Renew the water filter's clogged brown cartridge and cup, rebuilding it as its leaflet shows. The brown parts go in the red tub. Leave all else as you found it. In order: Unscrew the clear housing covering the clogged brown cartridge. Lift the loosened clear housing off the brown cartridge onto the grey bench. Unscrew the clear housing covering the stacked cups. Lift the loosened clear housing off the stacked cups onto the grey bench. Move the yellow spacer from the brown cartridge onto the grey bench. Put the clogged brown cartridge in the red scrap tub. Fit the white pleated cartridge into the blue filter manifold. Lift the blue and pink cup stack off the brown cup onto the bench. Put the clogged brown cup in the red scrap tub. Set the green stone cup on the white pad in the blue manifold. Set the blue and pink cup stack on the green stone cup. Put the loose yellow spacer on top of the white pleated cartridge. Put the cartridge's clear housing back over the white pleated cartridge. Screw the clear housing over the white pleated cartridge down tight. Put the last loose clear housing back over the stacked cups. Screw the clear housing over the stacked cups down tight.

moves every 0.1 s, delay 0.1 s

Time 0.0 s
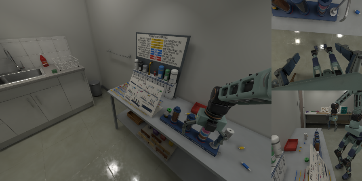C534 R581630327500600500590500456138e551511260

hold
B503502495
B512506482
B525512465
B536516449
B543519439
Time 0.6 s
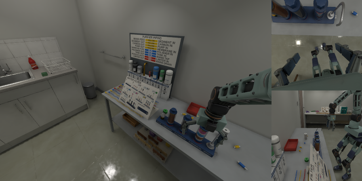C533 R581630327500600500590500456138e550511259

B546520435
B545520436
B540518442
B531515454
B521510469
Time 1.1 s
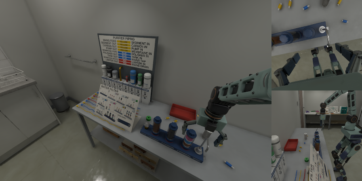C534 R581630326499600499590500456138e551511258

B509504486
hold
hold
hold
hold
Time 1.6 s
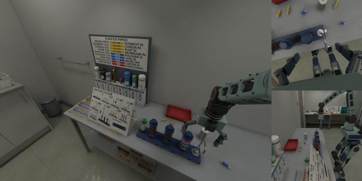C534 R581630327500600500590500456138e551511261

hold
hold
R499487500500501500500
R497476502500505500460
R486473510500520500460
R474479519500537500460
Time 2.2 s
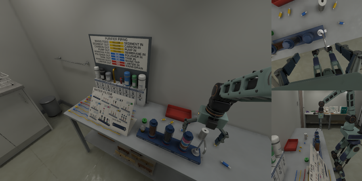C534 R581625327500600500588500453136e550510258

R467489525500548500460
R465497526500552501460
R465500527500552501460
R464500527500552501473
R464500526500553500500
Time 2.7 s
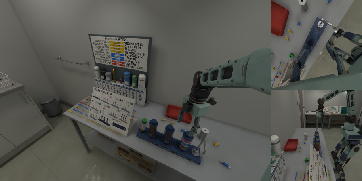C534 R564619340500600499522499402070e546511262

R465500526501553500500
R464501526501553500500
R465500526501552501500
R465500527501553501500
R467501525500550500500
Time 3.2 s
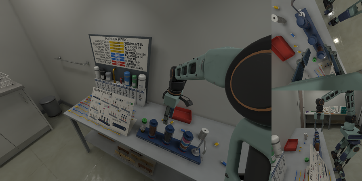C534 R544619354500600499430500429058e540515273

R474505518500538500500
R483509512501524500500
R489510508501517501500
R490511508500516501500e475508508
R490512507500515500500e459512508
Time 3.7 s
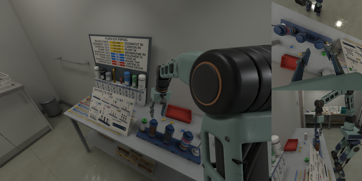C534 R532622363500600499401500484058e533520282

R491514505501509499500e465511506
R498517502e480508505
R502513501501501500500e492505504
R500507500e498502501
Re499500500
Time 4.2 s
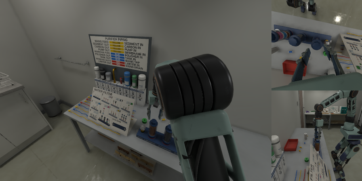C534 R529630365500600500400500500058e519525285

hold
hold
hold
hold
R501509499
R501519498
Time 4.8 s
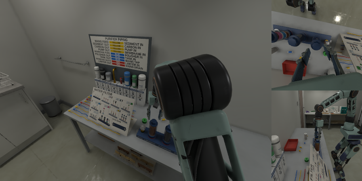C534 R529630365500600500400500500058e519525285

R500522498
R500519499e494507507
R500510500
hold
hold
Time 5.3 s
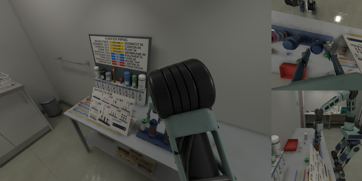C534 R529639365500600500400500500058e517528288

R501500500500500500467
hold
hold
hold
hold
hold
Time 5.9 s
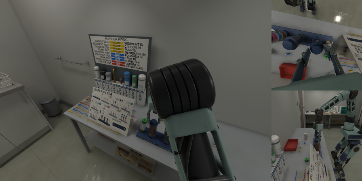C534 R529639365500600500400500500058e517528288

hold
hold
hold
hold
R500500500500497500500
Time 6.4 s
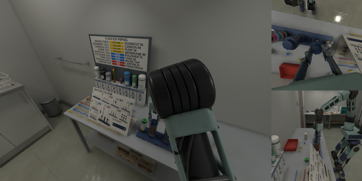C534 R529639365500600500400500500037e517527288

R500500500500482500500
R500500500500465500500
R500500500500454500500
R500500500500448500500
R501500500500446500500
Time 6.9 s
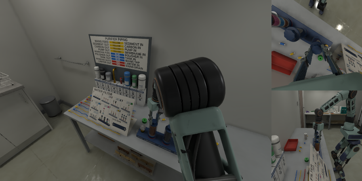C534 R529639365500600500410500456036e521526289

R501500500500445500500
R501500500500446500500
R501500500500445500500
R501500500500445500500
R501500500500445500500
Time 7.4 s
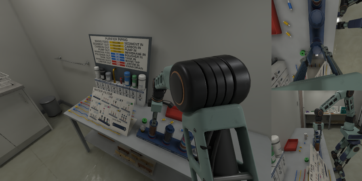C534 R529639365500600500492499400036e528525289

R501500500500444500500
R501500501500445500500
R501500501500445500500
R501500501500445500500
R501500501500445500500
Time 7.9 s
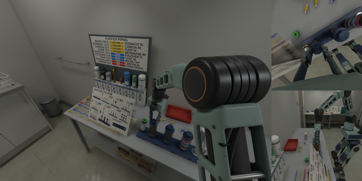C534 R529639365500600500582500443036e536524289

R501500501500445500500
R501500501500445500500
R501500501500445500500
R501500501500445500500
R501500501500445500500
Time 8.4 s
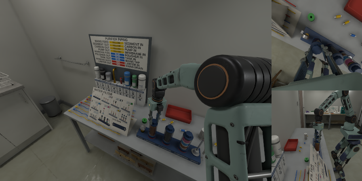C534 R529639365500600500591500542036e543525290

R501500501500446500500
R501500501500445500500
R501500501500445500500
R501500500500445500500
R501500500500445500500
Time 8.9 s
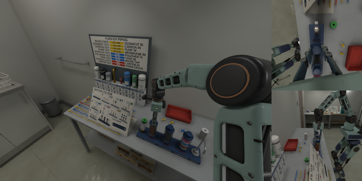C534 R529639365500600499510501600036e550526291

R501501500500445500500
R501501500500445500500
R501501500500446500500
R501501500500445500500
R501501500500446500500
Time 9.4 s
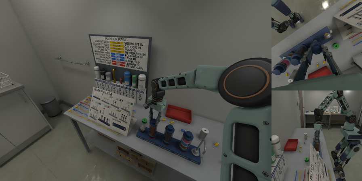C534 R529638365500600500419500559036e558528292

R501501500500451500500
R501501500500459500500
R501501500500476500500
hold
R501501500500499500500
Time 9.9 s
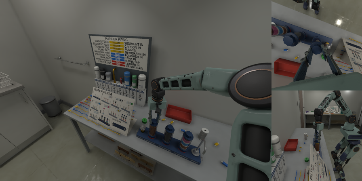C534 R529638365500600500401500483036e565531293

hold
hold
R501501500500501500515
hold
hold
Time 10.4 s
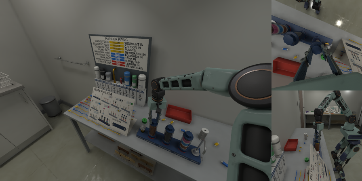C534 R529638365500600500402500482038e565531293

hold
R499500500500503500500
R500498500500517500500
R500497500500534500500
R499497500500546500500
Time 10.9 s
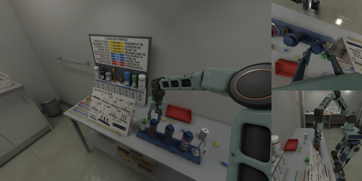C534 R529638365500600500400500493052e564531293

R499499500500552500500
R500500500500554500500
R500500500500555500500
R500499500500555500500
R500499500500555500500
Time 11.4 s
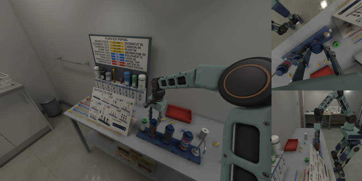C534 R529638365500600500437500578052e556527291

R500500500500555500500
R500500500500555500500
R500500500500554500500
R500500500500555500500
R500500500500555500500
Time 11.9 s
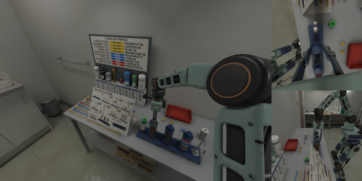C534 R529637365500600500535500594052e548525290

R499500500500555500500
R500500500500555500500
R500499500500555500500
R500499500500554500500
R500500500500554500500
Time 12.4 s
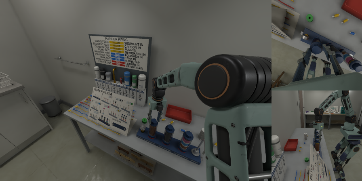C534 R529637365500600500599500516052e541524289

R500501500500554500500
R500500500500555500500
R500500500500555500500
R500500500500554500500
R500500500500555500500
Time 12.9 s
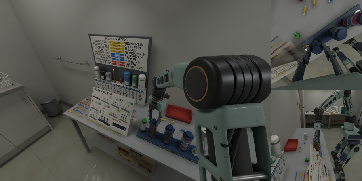C534 R529637365500600500564500423052e534524289

R500500500500555500500
R499500500500555500500
R500500500500554500500
R500500500500554500500
R500500499500555500500
